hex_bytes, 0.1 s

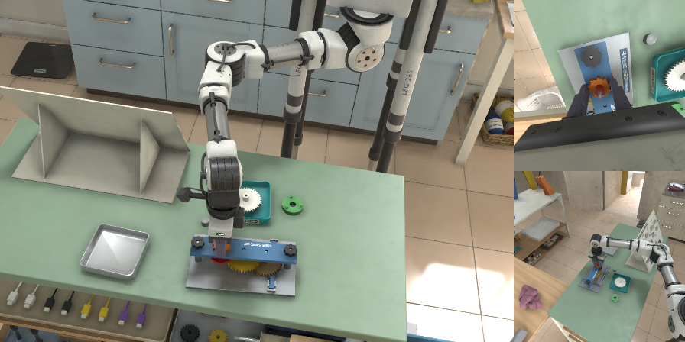R -16 1069 806, -1 100 0, 6 0 100, 39. Base. Camera 2008, 4 72 69, 100 -6 0

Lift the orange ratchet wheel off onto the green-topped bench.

8058007FE800800800BF2800800800
